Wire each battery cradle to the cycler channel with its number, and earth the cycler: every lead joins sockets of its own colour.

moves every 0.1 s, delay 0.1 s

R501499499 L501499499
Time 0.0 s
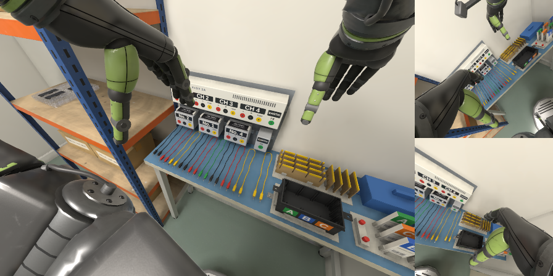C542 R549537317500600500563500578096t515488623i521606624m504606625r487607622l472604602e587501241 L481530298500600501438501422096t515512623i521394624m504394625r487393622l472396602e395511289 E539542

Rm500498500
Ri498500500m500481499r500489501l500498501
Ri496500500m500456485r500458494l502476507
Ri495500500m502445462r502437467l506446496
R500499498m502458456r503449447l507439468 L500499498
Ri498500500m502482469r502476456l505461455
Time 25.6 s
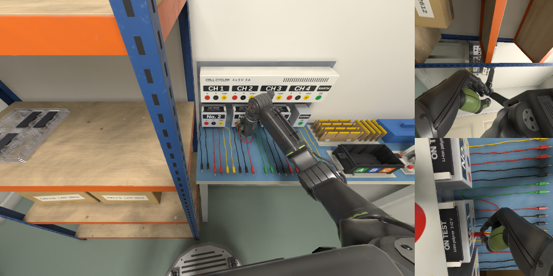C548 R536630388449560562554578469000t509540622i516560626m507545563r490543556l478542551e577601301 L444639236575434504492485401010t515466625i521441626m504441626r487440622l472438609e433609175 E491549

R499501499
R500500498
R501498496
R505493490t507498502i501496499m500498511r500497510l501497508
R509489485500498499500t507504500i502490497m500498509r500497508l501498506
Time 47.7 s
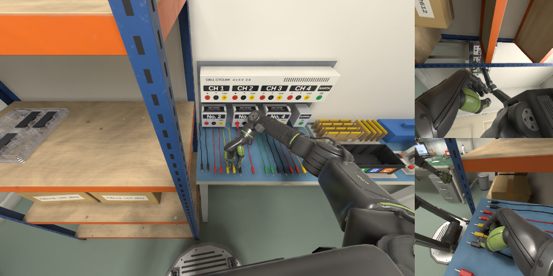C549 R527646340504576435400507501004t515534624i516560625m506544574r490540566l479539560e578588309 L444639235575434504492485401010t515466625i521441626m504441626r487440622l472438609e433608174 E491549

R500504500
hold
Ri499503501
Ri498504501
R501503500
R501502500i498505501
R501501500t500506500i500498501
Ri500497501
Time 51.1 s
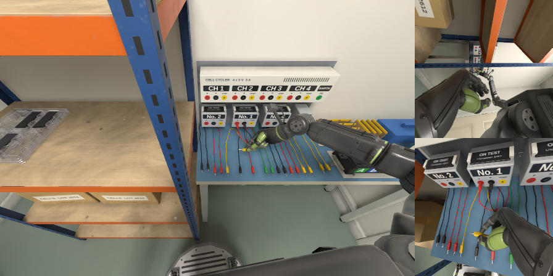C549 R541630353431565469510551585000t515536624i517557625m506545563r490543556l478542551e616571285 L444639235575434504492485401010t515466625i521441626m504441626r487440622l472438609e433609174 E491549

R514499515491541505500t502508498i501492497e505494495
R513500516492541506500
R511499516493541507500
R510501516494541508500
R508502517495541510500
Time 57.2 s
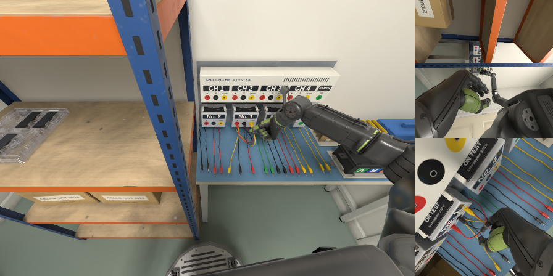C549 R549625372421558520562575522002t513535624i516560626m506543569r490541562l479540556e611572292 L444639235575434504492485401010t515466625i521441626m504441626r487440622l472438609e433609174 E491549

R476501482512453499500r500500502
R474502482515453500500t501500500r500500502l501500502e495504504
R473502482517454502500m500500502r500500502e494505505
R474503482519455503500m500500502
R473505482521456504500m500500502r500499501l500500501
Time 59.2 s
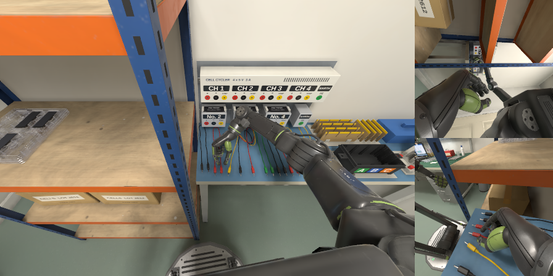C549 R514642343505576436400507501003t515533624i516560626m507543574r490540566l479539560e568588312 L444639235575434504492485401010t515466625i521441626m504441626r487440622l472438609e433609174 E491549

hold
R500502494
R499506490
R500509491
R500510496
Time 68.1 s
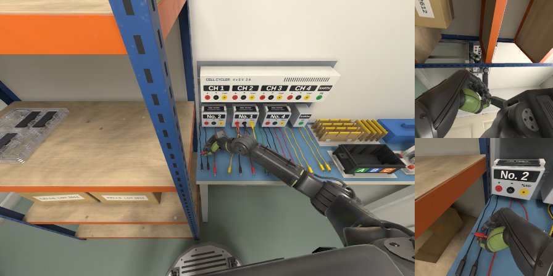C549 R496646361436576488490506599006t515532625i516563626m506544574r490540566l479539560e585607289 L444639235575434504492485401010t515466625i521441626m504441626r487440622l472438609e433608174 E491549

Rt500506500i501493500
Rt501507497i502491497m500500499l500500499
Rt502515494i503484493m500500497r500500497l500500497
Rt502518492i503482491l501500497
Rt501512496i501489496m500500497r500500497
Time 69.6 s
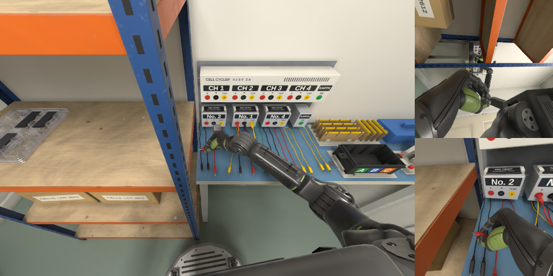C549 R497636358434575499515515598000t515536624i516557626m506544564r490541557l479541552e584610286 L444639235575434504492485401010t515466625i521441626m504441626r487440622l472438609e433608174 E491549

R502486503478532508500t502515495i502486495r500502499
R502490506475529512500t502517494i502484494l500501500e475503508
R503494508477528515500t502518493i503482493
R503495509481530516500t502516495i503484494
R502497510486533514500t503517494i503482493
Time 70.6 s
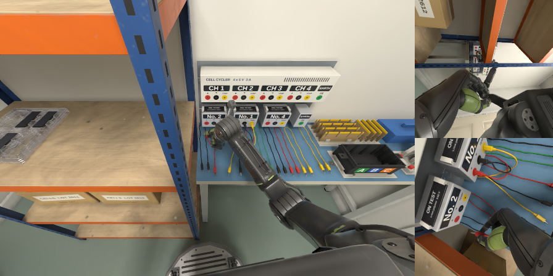C549 R498629372431550553564576512000t515537624i516557626m506545563r490543556l478542551e558617288 L444639235575434504492485401010t515466625i521441626m504441626r487440622l472438609e433608174 E491549

R501504527500515508500t502509497i502489497
R501503521500506503500t502512496i502487496
R502501512500501501500t501510496i501489496
R501500504t501509497i501490496
hold
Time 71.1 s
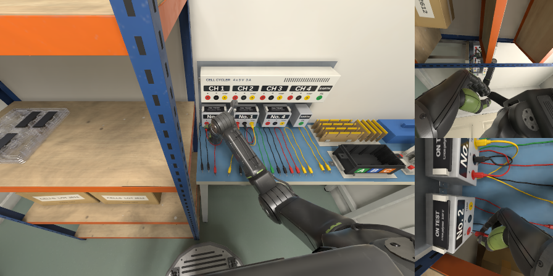C549 R499631383438544565557582499000t515536624i516557626m506545563r490543556l478542551e550615290 L444639235575434504492485401010t515466625i521441626m504441626r487440622l472438609e433609174 E491549

hold
hold
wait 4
R503500500
R504501501
R503501502
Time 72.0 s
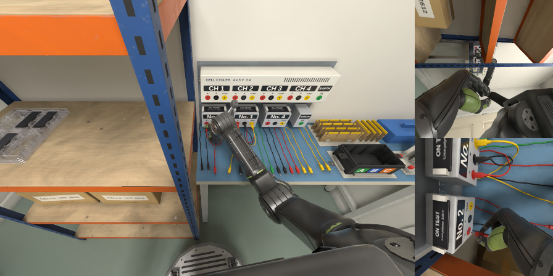C549 R499631383438544565557582500000t515536624i516557626m506545563r490543556l478542551e550615290 L444639235575434504492485401010t515466625i521441626m504441626r487440622l472438609e433609174 E491549

R501500503
R501499504
R500499505
R500499505
R501499505
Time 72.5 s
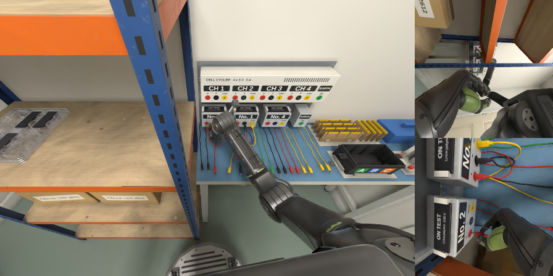C549 R500632384438544565557582500000t515536624i516557626m506545563r490543556l478542551e550614291 L444639235575434504492485401010t515466625i521441626m504441626r487440622l472438609e433609174 E491549

R501500504
Rt502510497
Rt503512496i502488496
Rt503514495i502486495
R500499502t504519493i503482492
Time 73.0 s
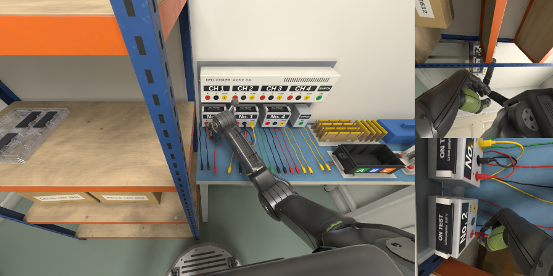C548 R500632386438544565557582500000t514536624i516557626m506545563r490543556l478542551e550614292 L444639235575434504492485401010t515466625i521441626m504441626r487440622l472438609e433609175 E491549

R499498503497503500500t505525489i505474488
R498497505493505500500t505527488i505473486
R498497507491507500500
R498497509491507500500t506526489
R498497511491507500500
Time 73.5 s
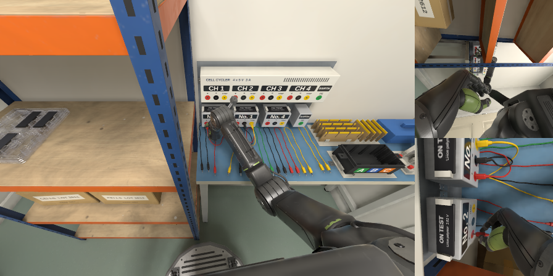C548 R499632386442549565557581489000t513538623i517557625m506545563r490543556l478542551e546611296 L444639235575434504492485401010t515466625i521441626m504441626r487440622l472438609e433609175 E491549

R497497511491507500500
R497497512492506500500t509525489i504473487
R497498513494505500500
R498498512497503501500t513523490
R500497510499502501500
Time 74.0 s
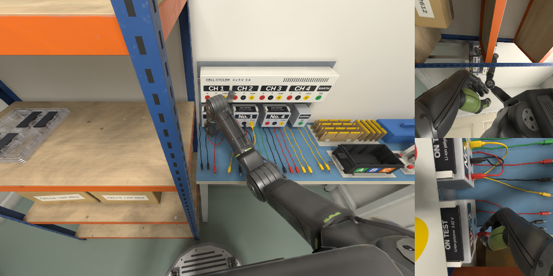C548 R498631389448559562555578471000t509540622i517558626m506545563r490543556l478542551e539603303 L444639236575434504492485401010t515466625i521441626m504441626r487440622l472438609e433609175 E491549

R501497509t510522490i505471486
R501496509
R500496509
R498497508
R497498508
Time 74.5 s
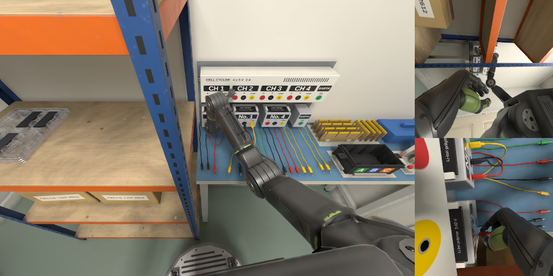C548 R499631390450561561554577467000t505543621i516559626m506545563r490543556l478542551e539602304 L444639236575434504492485401010t515466625i521441626m504441626r487440622l472438609e433609175 E491549

R497498508
R497498508t513520492
hold
hold
R497497508501500500500e503494506
R498495509500501500500e505492508
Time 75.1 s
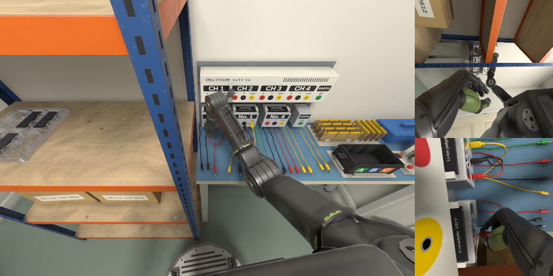C548 R498631390450561561554577467000t505543621i516559626m506545563r490543556l478542551e538602304 L444639236575434504492485401010t515466625i521441626m504441626r487440622l472438609e433609175 E491549

R499494510e503491508
R499494510501501501500e502492506
R497496510e500493505
R496498510
R495498510
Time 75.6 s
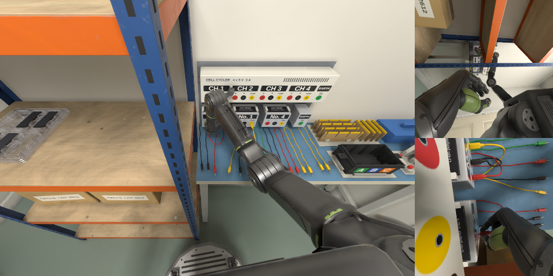C548 R499630391451563560554576465000t504544620i516560626m506545563r490543556l478542551e540599307 L444639236575434504492485401010t515466625i521441626m504441626r487440622l472438609e433609175 E491549

R494499510
R493499510
R494499510
hold
hold
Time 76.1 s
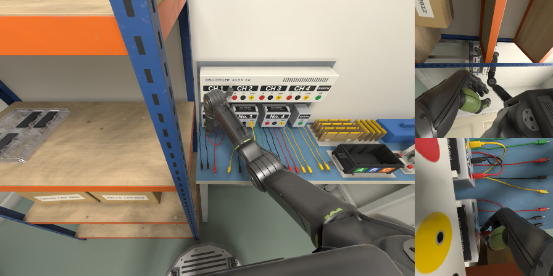C548 R498631392451563561554576464000t504545620i516560626m506545563r490543556l478542551e539598307 L444639236575434504492485401010t515466625i521441626m504441626r487440622l472438609e433609176 E491549

R498499504t510514495i504476490
R501499500t503505499i501492498
R501499499t500499500i500501500
Rt500498500i500503500
R500499498
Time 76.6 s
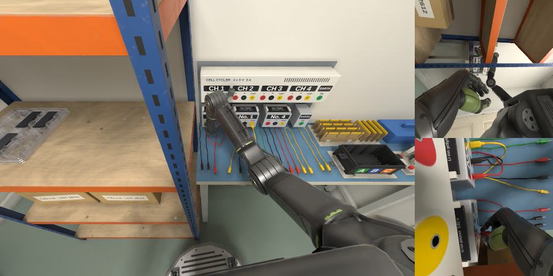C549 R499630390451562561554577466000t503543621i516561627m506545563r490543556l478542551e541600305 L444639235575434504492485401010t515466625i521441626m504441626r487440622l472438609e433609174 E491549

R501498496
R505493490
R509488485499497499500
R510488482498486494500
R508490482497473489500t503497501m500500502r500499502l500499501
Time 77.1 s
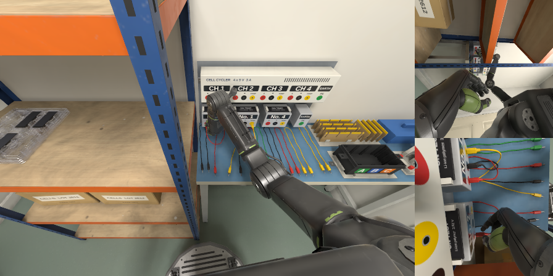C549 R501627385449563559556576468000t503542621i516563626m506545563r490543556l478542551e543603303 L444639235575434504492485401010t515466625i521441626m504441626r487440622l472438609e433609174 E491549

R503494484496464484500t507495502i500498499m500501504r500497503l501498505e520489511
R499496488497460480500t508494503m500499504r500499505l500499503e525477519
R497499489498459477500t507495503m500498507r500499503l501499506e525470522
R496501488500460476500t505497502i500499500m500499506r500500502l501499504e516474518
R494504488503462474500t503498501m500501504r500501504e505483511
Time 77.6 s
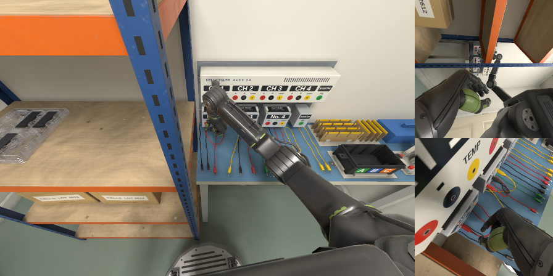C549 R501626376448584519586549516003t512535624i516561625m507543569r490541561l478540556e554595310 L444639235575434504492485401010t515466625i521441626m504441626r487440622l472438609e433608174 E491549

R490505489507463473500m500500502r500501504l500500502e499489506
R488506489511464472500m500500502r500500502l500500501
R488508490513465472500r500499501l500500501
R488511492511463476500m500500502r500499501
R489513496507462481500
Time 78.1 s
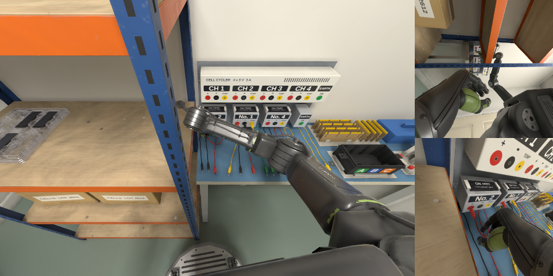C549 R497631370488598512567499574004t514534624i516560625m507544573r490541564l478539559e555589313 L444639235575434504492485401010t515466625i521441626m504441626r487440622l472438609e433609174 E491549

R492514501503465484500r500499501
R494514506501470487500t500504500i500496500
R498516510501482493500t501506499i501495499m500500499
R500518511t500503500i500497500m499500500
R501515510t501507498i501493498m500500499l500500499
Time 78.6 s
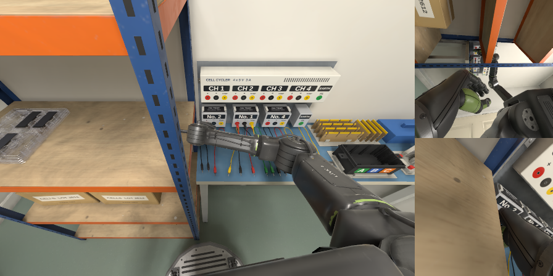C549 R494639373504599515521484596000t515538624i516557625m507544574r490540566l478539559e559588313 L444639235575434504492485401010t515466625i521441626m504441626r487440622l472438609e433609174 E491549

R501510511t500499500i500501500m500500501l501500500
R501506512i500501500
R501504514l500500501
R502503515m499501502
R502503517
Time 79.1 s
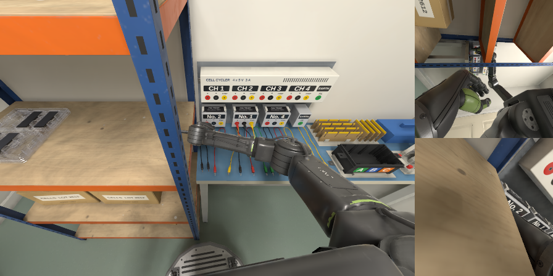C548 R493642378503598517522482596000t515537624i516556625m508540570r490540566l479539560e556590315 L444639236575434504492485401010t515466625i521441626m504441626r487440622l472438609e433609176 E491549

R501504517m498504505
R501505517m498506508
R503503517m498508510
R506501517m498509511
R506498517m498510512
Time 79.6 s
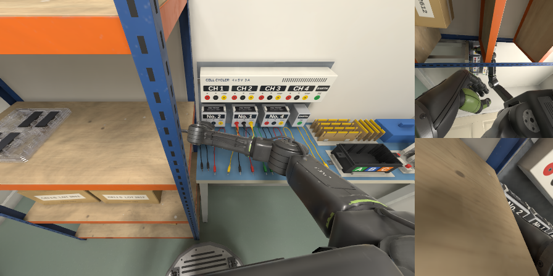C548 R493642381503598519522480595000t515537624i516556625m507537565r490540566l478539560e554590316 L444640237575434504492485401010t515466625i521441626m504441626r487440622l472438609e433609178 E491549

R504496517m498511513
R501495517m498512514
R498496518m498513515
R500502503500500500500t500498500i499502500m498513516
Rm498514516
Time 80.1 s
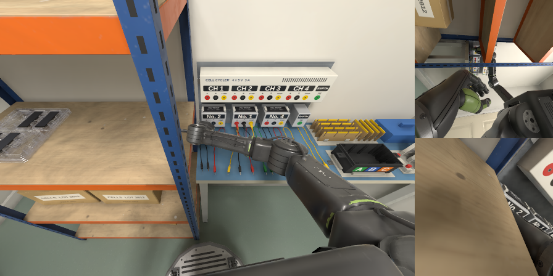C548 R492642381503598521523479595000t515537624i516557625m507539567r490540566l478539560e554590316 L444639237575434504492485401010t515466625i521441626m504441626r487440622l472438609e433609178 E491549

Ri500501500m499511511
R502500509495499500500m499511509
hold
hold
R504500511
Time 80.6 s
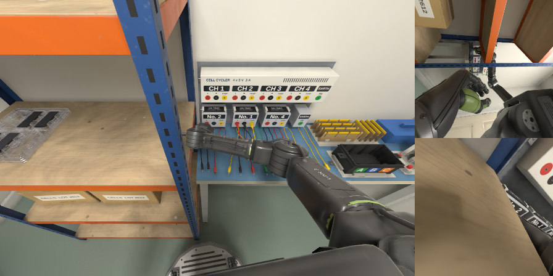C548 R492642378503598522524478595001t515535624i516558625m507545576r490540566l478539560e555591314 L444639237575434504492485401010t515466625i521441626m504441626r487440622l472438609e433609177 E491549

R504499510
R505499509m498508507
R505499508
R504499508
R503498507
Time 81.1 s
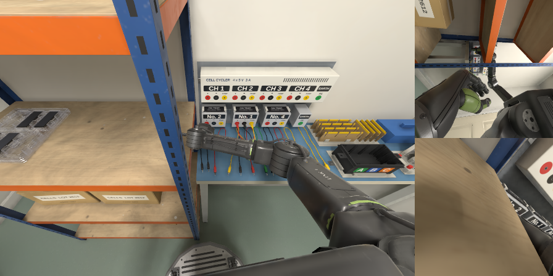C548 R492642377503598521524479595002t515535624i516558625m506546577r490540566l478539560e555591314 L444639236575434504492485401010t515466625i521441626m504441626r487440622l472438609e433609176 E491549

R502498507
R502498506m500501500
R503498503t501505499i501495499m501498497l501500499
R504496497t501512496i501489496m501498495r500500498l501500497
R509493489496498499500t502518493i503483493r500500497
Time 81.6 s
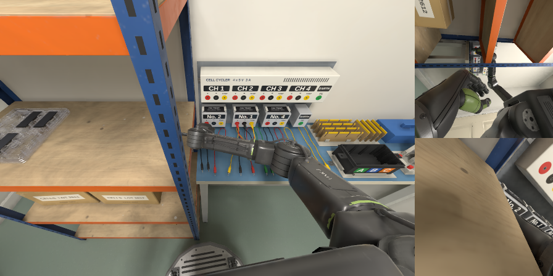C548 R493642376503598521523479595000t515538623i517556625m506545575r490540566l479539559e556591313 L444639236575434504492485401010t515466625i521441626m504441626r487440622l472438609e433609175 E491549

R516488484494498499500t501515494i502486494m500500497r500500497
R521483487494499500500t500494502i499505502m500499501r500500502l500500502e525490502 L501499500
R521481492496499501500t500501500i500499500m500499500r500501502l500500502
R516485496t500495502i499504502m500499502r500501503
R510491498498500500500t501505499i501495499m500499499r500501500
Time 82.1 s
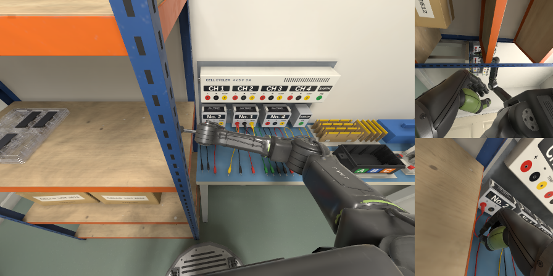C549 R501635370503599514521486597000t515540623i517553624m506544573r490540565l479539559e567588312 L444639235575434504492485401010t515466625i521441626m504441626r487440622l472438609e433609174 E491549

R505496500t500498501i500502501m500500501r500500501
Rt500498501i500502501
R500499500m500500501
hold
hold
R500499499501499500500t500499500i500501500
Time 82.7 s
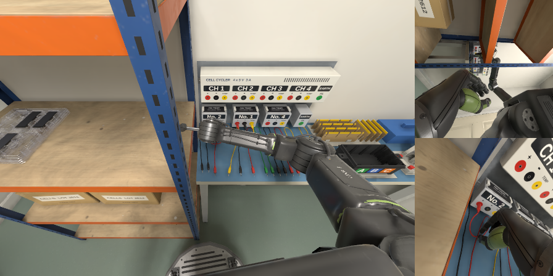C549 R503633369503599512521487597000t515538624i516556626m506544574r490540566l479539559e569587312 L444639235575434504492485401010t515466625i521441626m504441626r487440622l472438609e433609174 E491549

R501499496500494502500t500496500i499504500
R502498492499488505500t500496500
R505497488494478509500
R506497485489469512500
R506497484483465512500e540481491
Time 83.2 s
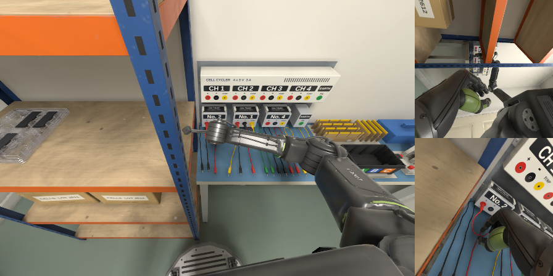C549 R503633367497599511509489599002t515534624i516559626m506544574r490540566l479539559e578586310 L444639235575434504492485401010t515466625i521441626m504441626r487440622l472438609e433609174 E491549

R505496484480465510500
R503496484480465509500
R502498483482463509500
R500499483487461512500
R499501483492460517500
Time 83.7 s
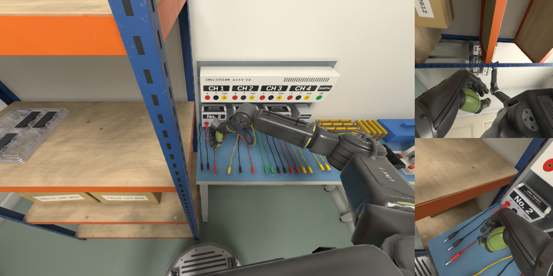C549 R505631355484594469442517580003t515534624i516560626m506544574r490540566l479539559e590579308 L444639235575434504492485401010t515466625i521441626m504441626r487440622l472438609e433609174 E491549

R499506484494461520500
R498509487495461522500
R495510490494466520500
R493509494493474514500
R493508496494479508500
